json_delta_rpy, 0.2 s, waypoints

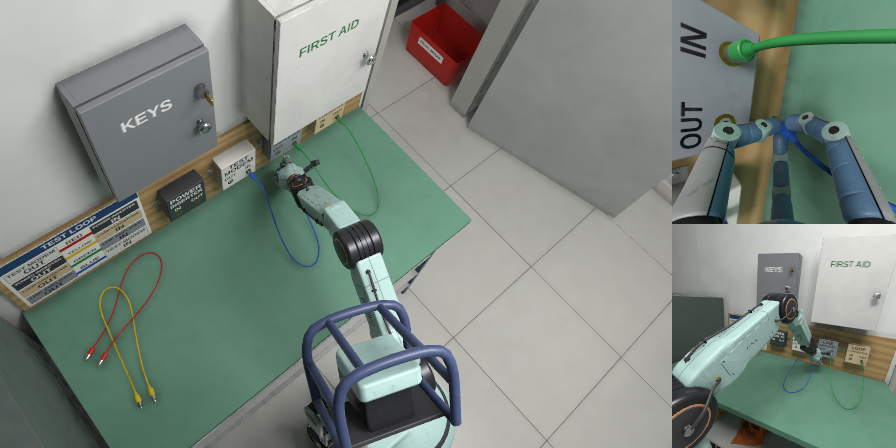R 746 -179 81, 71 -25 -65, -58 30 -75, 10, tips 0 -13 144, 13 3 145, -13 2 145. Base. Camera -25 466 1677, 28 -37 -89, -61 -78 13

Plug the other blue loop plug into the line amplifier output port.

{"arm": {"position": {"x": -25.1, "y": -2.3, "z": 32.5}, "rotation": {"roll": 5.0, "pitch": -0.2, "yaw": 6.3}, "grip": 0.00, "thumb": {"thumb_x": 0.0, "thumb_y": 0.2, "thumb_z": -0.1}, "index": {"index_x": -9.9, "index_y": -1.8, "index_z": -4.4}, "middle": {"middle_x": 10.5, "middle_y": -1.5, "middle_z": -4.7}}, "base": {"forward": -0.1, "left": 0.1, "turn_left": 0.0}}
